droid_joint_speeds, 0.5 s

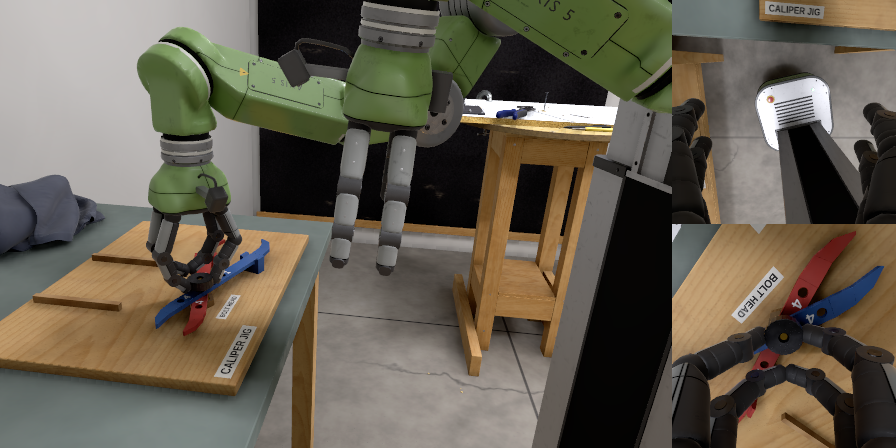R joints -13 6 15 84 132 131 114, 488 -103 51, 0 0 -100, 86 51 0, 24, tips 18 -20 145, 18 20 146, -18 6 142, -18 -4 141. L joints -24 -57 73 102 124 148 -137, 303 81 195, 6 -10 -99, -23 -97 9, 126, tips 18 74 147, 18 -74 147, -18 -74 147, -18 74 147. Torso joints 787. Base. Camera 396 509 349, -14 -93 -35, -99 13 4

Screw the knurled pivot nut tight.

[0.00, 0.00, 0.00, 0.00, 0.00, 0.00, 0.00, 0.67, 0.001, -0.032, 0.005, 0.001, 0.035, 0.004, 0.000, 0.045, 0.011, 0.000, -0.046, 0.011, 0.00, 0.00, 0.00, 0.00, 0.00, 0.00, 0.00, 0.00, 0.000, 0.000, 0.000, 0.000, 0.000, 0.000, 0.000, 0.000, 0.000, 0.000, 0.000, 0.000, 0.000, 0.000, 0.000, 0.000]
